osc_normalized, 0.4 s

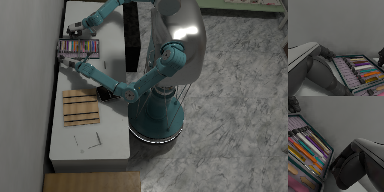R 616 -220 195, 27 -8 -96, 96 3 27, 0, tips 21 44 81, 18 48 124, 6 43 75. L 612 -40 199, 4 -82 -57, -100 1 -8, 96, tips 15 12 123, 21 -106 124, 4 -106 125. Base. Camera 435 1192 1598, -15 -56 -82, -99 7 13

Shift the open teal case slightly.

[-0.003, 0.004, 0.004, 0.000, 0.000, 0.000, 1.00, 0.000, 0.000, 0.000, 0.000, -0.016, -0.008, 0.000, 0.000, 0.000, 0.000, -0.004, 0.000, 0.000, 0.000, 0.000, -1.00, 0.000, 0.000, 0.000, 0.000, 0.000, 0.000, 0.000, 0.000, 0.000, 0.000, 0.000, 0.000]
